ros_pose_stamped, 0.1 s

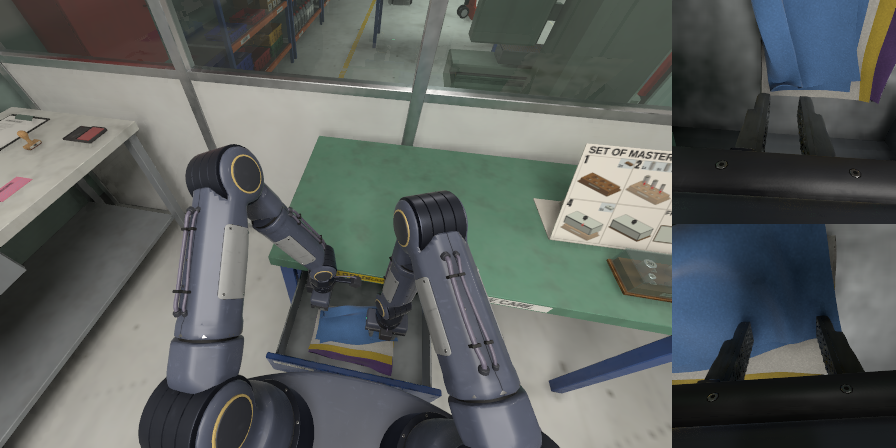R 362 -74 711, 0 0 -100, 1 -100 0, 54. L 400 109 786, 0 0 -100, -100 2 0, 24. Base. Head 10 50. Camera 49 14 1586, 63 11 -77, 17 -98 0
right_pose: {position: {x: 0.3622, y: -0.0740, z: 0.7114}, orientation: {x: -1.000, y: -0.003, z: 0.001, w: 0.001}}
right_gripper: {position: 0.0543}
left_pose: {position: {x: 0.4000, y: 0.1095, z: 0.7864}, orientation: {x: 0.699, y: -0.715, z: 0.002, w: 0.001}}
left_gripper: {position: 0.0236}
base: {forward: 0.0000, left: 0.0000, turn_left: 0.000}
head: {pan: 0.174, tilt: 0.873}

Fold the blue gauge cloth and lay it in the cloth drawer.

right_pose: {position: {x: 0.3621, y: -0.0740, z: 0.7155}, orientation: {x: -1.000, y: -0.002, z: 0.001, w: 0.001}}
left_pose: {position: {x: 0.3999, y: 0.1100, z: 0.7901}, orientation: {x: 0.699, y: -0.715, z: 0.002, w: 0.001}}
base: {forward: 0.0000, left: -0.0001, turn_left: 0.000}
